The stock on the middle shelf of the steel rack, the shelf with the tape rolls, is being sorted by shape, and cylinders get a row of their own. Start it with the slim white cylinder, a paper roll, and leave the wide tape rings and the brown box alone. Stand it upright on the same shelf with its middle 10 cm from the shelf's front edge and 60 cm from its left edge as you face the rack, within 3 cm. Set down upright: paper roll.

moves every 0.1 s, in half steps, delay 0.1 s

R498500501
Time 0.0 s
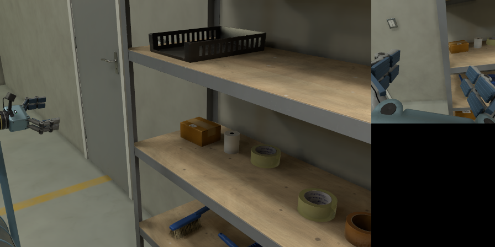C521 R376622589577507563557537426120

R510500502498500501500
R528504503496500502495
R549506501495502503500
R567508502493504503495
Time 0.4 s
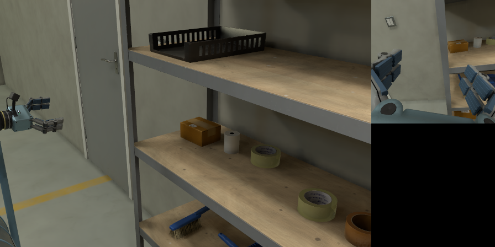C521 R379623589577509563556536426115

R583510503490504502500
R596512502488504503495
R601512499487504506500
R604512500485504507495
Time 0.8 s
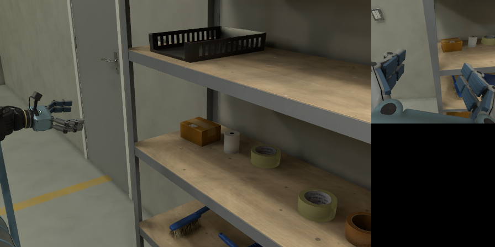C521 R400626590578516560553532422106

R604512500485506507500
R602512501487506506495
R602512501486506504500
R605512502485504505500
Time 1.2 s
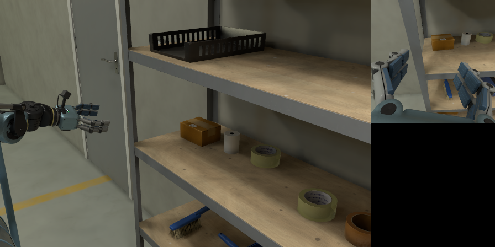C521 R422629590579526556550526417096

R605514502485504505500
R605514502486506504500
R604514505486506504500
R604514505486504504500
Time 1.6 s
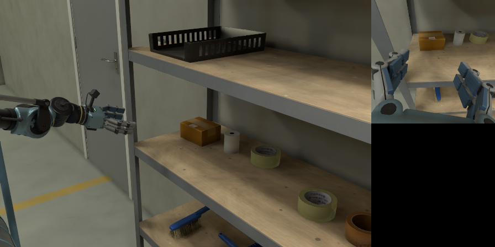C521 R443631590579533551547520414096

R604516505486504504500
R604516505486506504500
R603516507488504503500
R603518507488504503500
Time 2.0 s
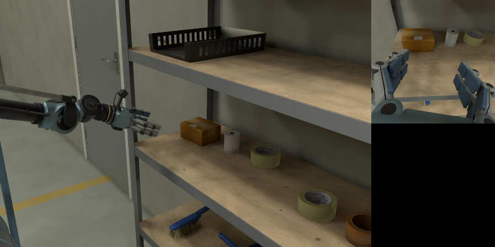C521 R468635591579541545544512411096

R603518507488504503500
R602518510490504502500
R602520510491502500500
R603522512491502500500
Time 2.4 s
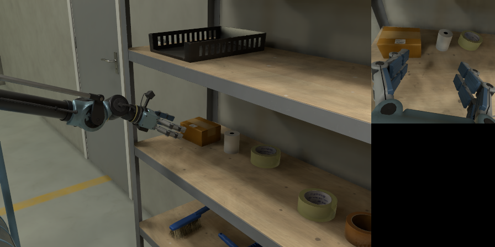C521 R491640593579546541543506410096

R603524512491502500500
R602526515493502499500
R592526517495502498500
R576524517
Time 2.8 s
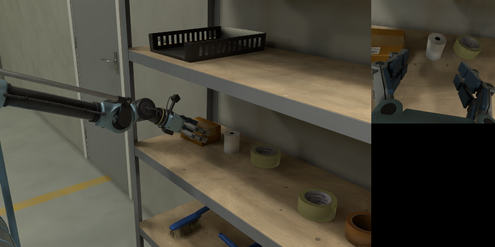C521 R513645595579548537542501409096

R557520518497502499500
R543518516
R523512511
R509504505
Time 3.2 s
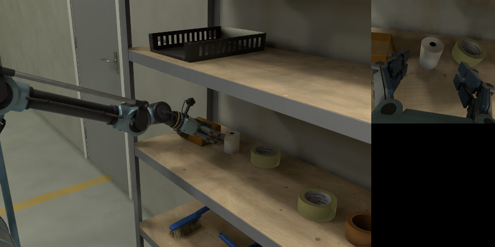C521 R524649598580548536541500409096

hold
hold
hold
hold
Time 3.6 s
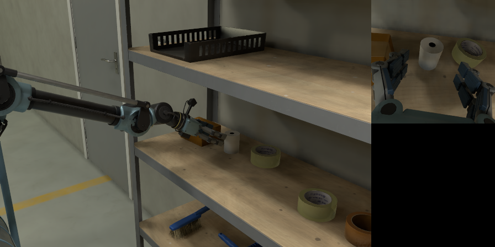C521 R525650598580548536541500409096

R498498505
R496498506
hold
hold
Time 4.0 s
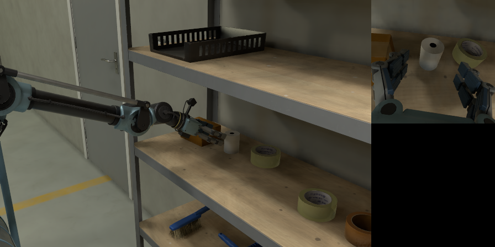C521 R525650599580548536541500409096

R500500504500500500490
R512508512
R527518520
R545530530501498497500
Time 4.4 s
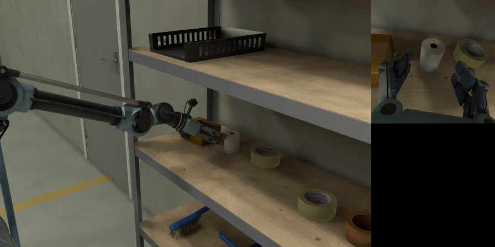C521 R527651600580548536541500409086

R556538536503498497500
R555536534
R544528528
R533520520
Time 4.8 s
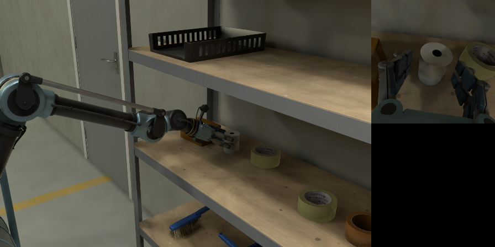C521 R538658607580547537542500409086

R525514515499500498490
R516508510
R509506509
R504502505
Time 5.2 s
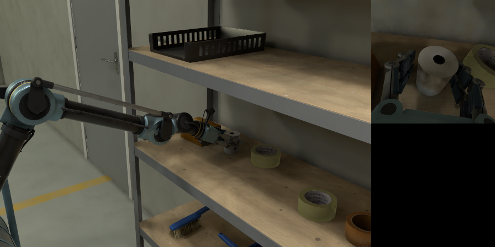C521 R544662610581546537542500409076

hold
R498498501500500500460
R496498502500500500460
R499500503500500500460
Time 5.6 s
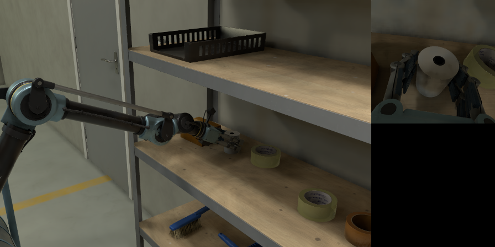C521 R544662610581546537542500409059

R499500503500500500490
R499498503500500500490
R499492503500500500490
R499482503
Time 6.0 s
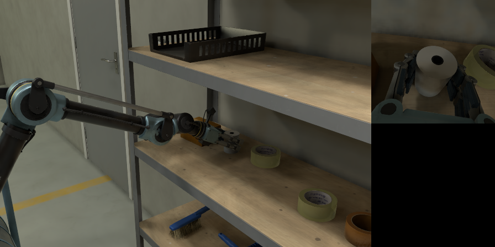C521 R544662610581546537542500409058

R496470502
R496464502
R496466502
R498474501
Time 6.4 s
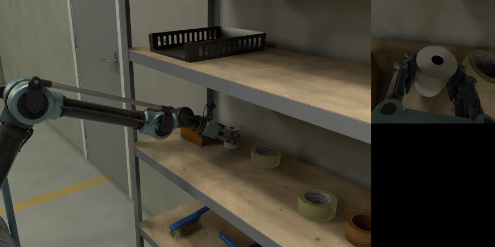C521 R544655610580546537542500409058

R499484503
R499494503
hold
hold
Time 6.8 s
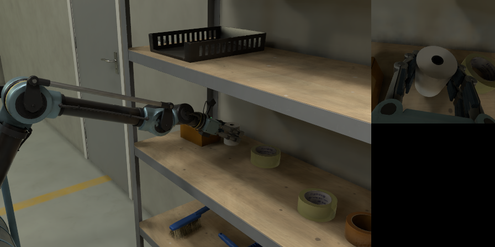C521 R544653610581546537542500409058

R499496487
R501492469
R503490446500504500500
R505490429500508500500
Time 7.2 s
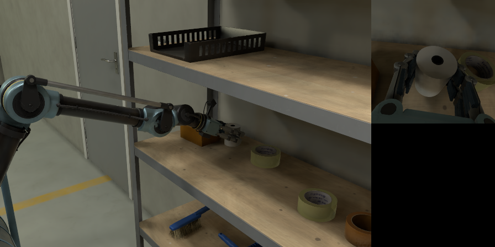C521 R545652605581546537542500409058

R504490414500510500500
R506492400500514500500
R507494395500516500500
R507496395500516500500
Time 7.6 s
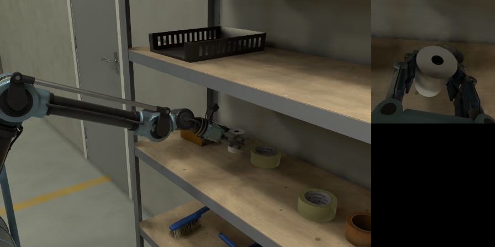C521 R546651588583546532536501407058

R507498397498516501500
R507498397498516501500
R507500395500518500500
R505500396500518500500
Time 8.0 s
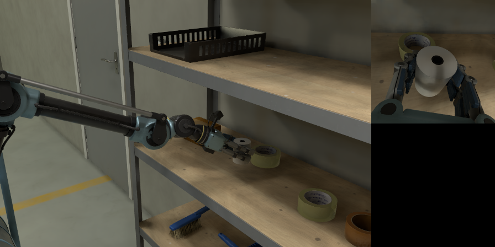C521 R548651562586546521523501403058

R505500396497516499500
R507500395498516501500
R508502395500514500500
R508506399500512500500
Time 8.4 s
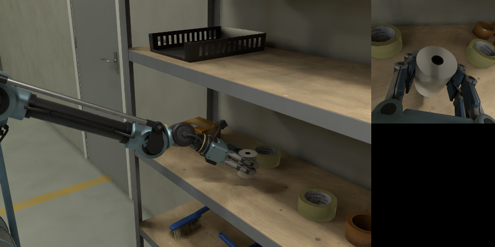C521 R550651541588546512513500401058

R507512411499510498500
R503518426
R502528453
R500534480
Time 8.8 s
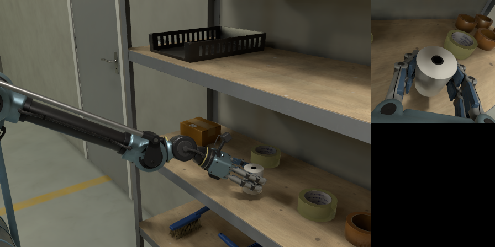C521 R552654521589545507507501400058

R500530496
R498522501
R499512503
R498506505
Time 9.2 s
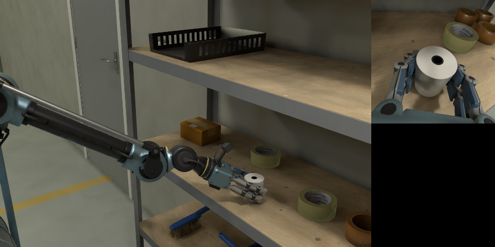C521 R552661518589545506507500400058

R497504503
hold
hold
R499498503500500500500
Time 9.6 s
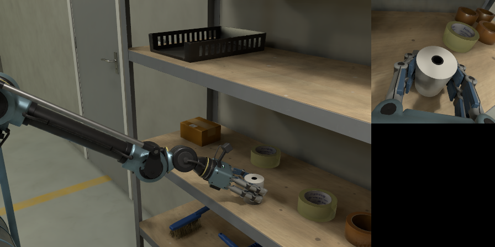C521 R552662518589546506507500400058

hold
hold
hold
hold
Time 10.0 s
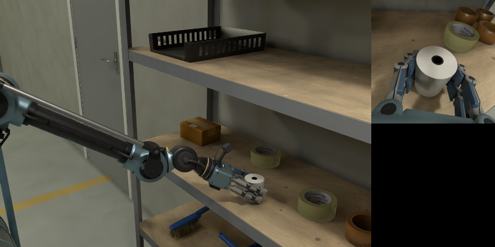C521 R552662518589546506507500400058

hold
hold
hold
R499498503500500500520
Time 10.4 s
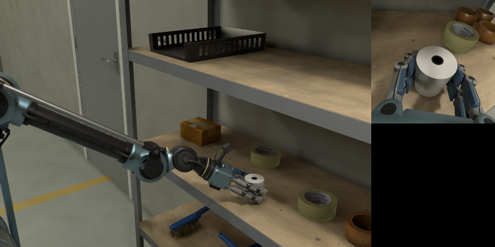C521 R552662518589546506507500400058

hold
hold
hold
R495498503500500500517
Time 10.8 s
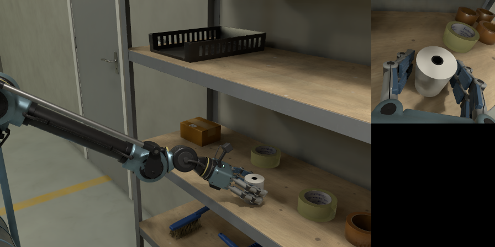C521 R552662518589546506507500400078

R486494502
R472490502
R456482501
R443472500
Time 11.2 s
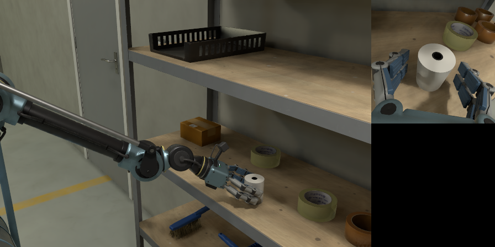C521 R548660518589546506507500400096

R431464499501502502500
R426460497499502503500
R422458499500500504500
R424460498500500504500
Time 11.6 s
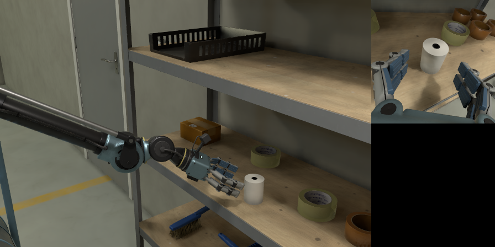C521 R533653517588547506506500400096

R431464499500500504500
R441470501
R456476501
R470484501498500501500
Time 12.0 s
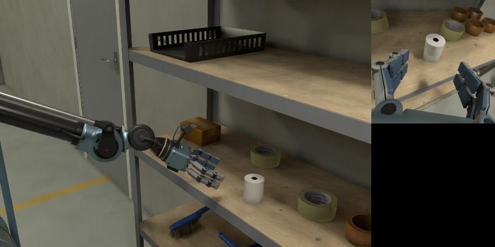C521 R519645516587549506506501400096

R486492502
R495496503
hold
hold
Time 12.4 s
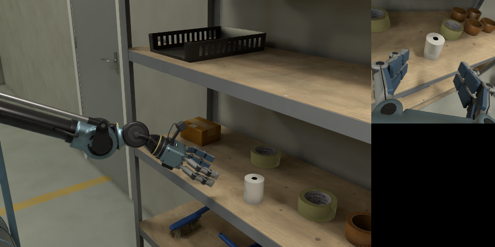C521 R516644516587550505506500400096

hold
hold
hold
hold
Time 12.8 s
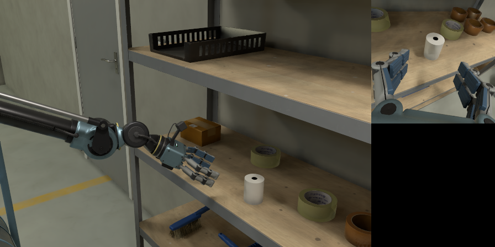C521 R516644516587550505506500400096

hold
hold
hold
hold
